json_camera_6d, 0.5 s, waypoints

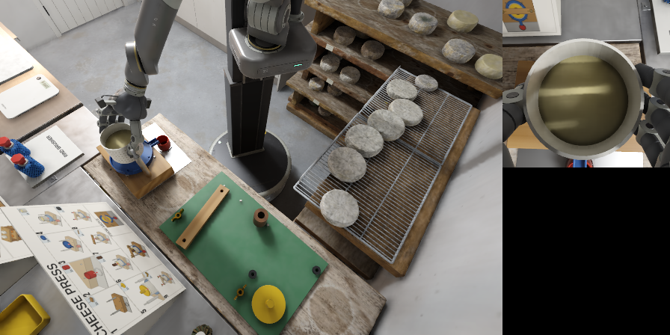R -431 -96 815, -47 74 48, -69 -65 32, 103, tips 0 -67 176, 30 55 178, 0 60 178, -30 55 178. Base. Camera 856, 5 -48 -88
{"arm": {"position": [-0.431, -0.096, 0.815], "rotation": [-0.547, 0.183, -0.817, -0.692, -0.648, 0.318], "gripper": 0.103, "thumb": [0.000, -0.067, 0.176], "index": [0.030, 0.055, 0.178], "middle": [0.000, 0.060, 0.178], "ring": [-0.030, 0.055, 0.178]}, "base": [0.000, 0.000, 0.000]}

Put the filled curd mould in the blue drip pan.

{"arm": {"position": [-0.430, -0.089, 0.829], "rotation": [-0.544, 0.181, -0.819, -0.692, -0.649, 0.317], "gripper": 0.089, "thumb": [0.000, -0.042, 0.175], "index": [0.030, 0.041, 0.177], "middle": [0.000, 0.043, 0.177], "ring": [-0.030, 0.042, 0.177]}, "base": [0.000, 0.000, 0.000]}
